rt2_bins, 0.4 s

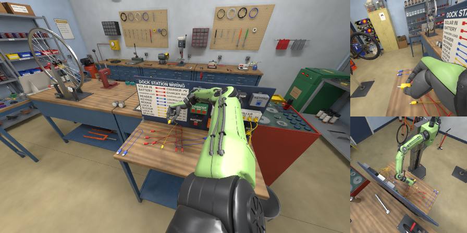R 407 -556 252, 0 71 -71, 100 0 0, 1, tips 14 35 124, 16 59 125, 7 45 62, -10 44 56. Base. Head -60 36. Camera 94 -76 687, 41 -70 -58, -86 -50 0

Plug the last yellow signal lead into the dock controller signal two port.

0 128 128 143 128 128 128 255 128 128 128 128 128 128 128 128 128 128 128 128 128 128 128 128 128
